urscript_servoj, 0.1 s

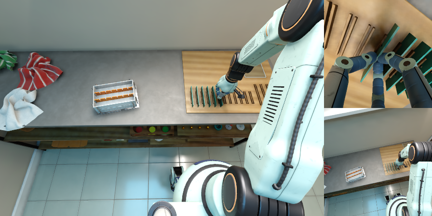R joints 14 41 110 3 24 -106, 441 -117 38, -1 0 -100, 1 100 0, 0, tips 0 -10 146, 6 4 146, -6 4 146. Torso joints 308. Base. Camera 31 209 739, 43 -1 -90, -1 -100 0
servoj([0.2497, 0.7105, 1.9218, 0.0504, 0.4249, -1.8531])
rq_move(255)
set_thumb([0.000, -0.010, 0.146])
set_index([0.006, 0.004, 0.146])
set_middle([-0.006, 0.004, 0.146])
set_torso([0.308])
set_base([0.000, 0.000, 0.0000])

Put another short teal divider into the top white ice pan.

servoj([0.2500, 0.6914, 1.9269, 0.0488, 0.4386, -1.8516])
rq_move(193)
set_thumb([0.000, 0.019, 0.126])
set_index([-0.026, -0.015, 0.114])
set_middle([0.025, -0.014, 0.115])
